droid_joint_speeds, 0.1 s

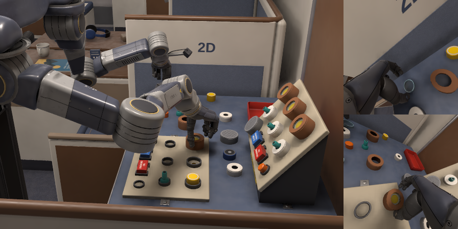R joints 4 73 -95 76 53 -48 36, 496 138 44, 0 1 -100, 67 74 1, 65, tips 8 7 124, 23 86 126, 6 87 125, -10 41 66, -21 39 59. L joints 89 40 -75 104 3 -106 77, 358 501 57, 0 0 -100, 0 -100 0, 57, tips 15 -11 125, 23 -82 125, 6 -83 125, -10 -40 66, -21 -39 59. Torso joints 620. Base. Camera 490 -988 699, -6 89 -46, 100 7 0

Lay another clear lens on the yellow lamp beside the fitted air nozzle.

[0.09, -0.03, -0.02, 0.13, -0.03, 0.01, -0.03, 0.30, 0.014, 0.003, 0.000, 0.000, 0.000, 0.000, 0.000, 0.000, 0.000, 0.000, 0.000, 0.000, 0.000, 0.000, 0.000, -0.01, 0.00, 0.00, 0.01, 0.00, -0.01, 0.01, 0.40, 0.000, 0.000, 0.000, 0.000, 0.000, 0.000, 0.000, 0.000, 0.000, 0.000, 0.000, 0.000, 0.000, 0.000, 0.000, 0.000, 0.000, 0.000, 0.00]
